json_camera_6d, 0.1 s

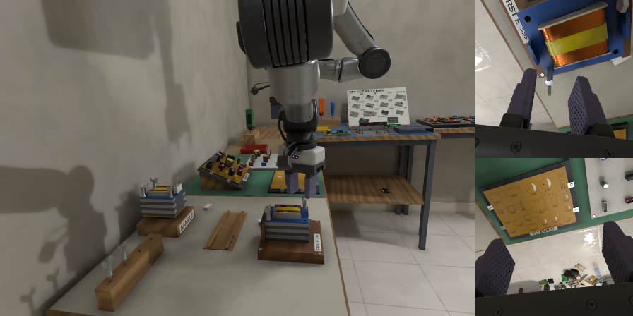R 162 -170 1118, 6 97 25, 30 -26 92, 94. L 152 75 684, 7 97 25, -74 -11 66, 36. Base. Camera 379, -7 -97 -25
{"right": {"position": [0.162, -0.170, 1.118], "rotation": [-0.951, -0.016, 0.310, 0.304, -0.256, 0.918], "gripper": 0.094}, "left": {"position": [0.152, 0.075, 0.684], "rotation": [-0.664, 0.232, -0.711, -0.744, -0.115, 0.658], "gripper": 0.036}, "base": [0.000, 0.000, 0.000]}

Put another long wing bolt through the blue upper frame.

{"right": {"position": [0.162, -0.170, 1.118], "rotation": [-0.951, -0.016, 0.310, 0.304, -0.257, 0.918], "gripper": 0.094}, "left": {"position": [0.113, 0.075, 0.669], "rotation": [-0.627, 0.237, -0.742, -0.776, -0.104, 0.622], "gripper": 0.036}, "base": [0.000, 0.000, 0.000]}
